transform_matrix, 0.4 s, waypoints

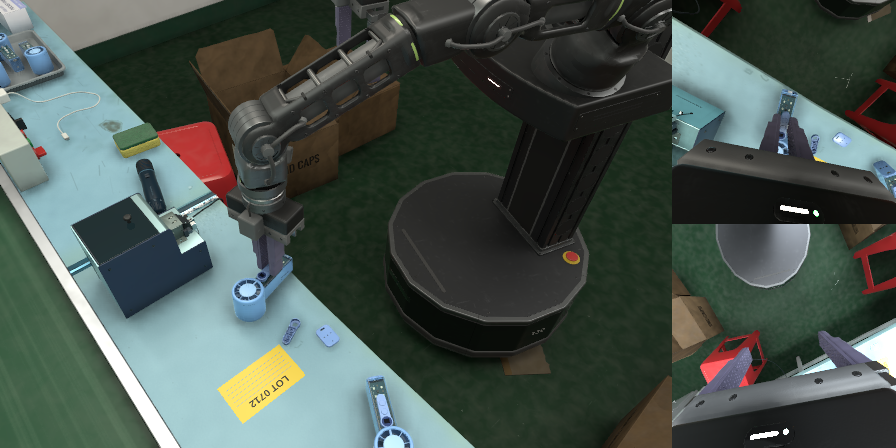R 462 28 279, 0 0 -100, 0 100 0, 110. L 705 230 62, 5 3 -100, -58 81 0, 14. Camera 808 761 746, -26 -62 -74, -92 38 0
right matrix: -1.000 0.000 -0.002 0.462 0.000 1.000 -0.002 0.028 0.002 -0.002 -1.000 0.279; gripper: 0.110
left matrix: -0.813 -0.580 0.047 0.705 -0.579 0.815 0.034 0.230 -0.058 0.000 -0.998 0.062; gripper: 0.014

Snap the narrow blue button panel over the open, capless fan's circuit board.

right matrix: -1.000 0.000 -0.001 0.461 0.000 1.000 -0.001 0.028 0.001 -0.001 -1.000 0.279
left matrix: -0.813 -0.580 0.049 0.705 -0.579 0.815 0.034 0.229 -0.060 -0.001 -0.998 0.054; gripper: 0.000
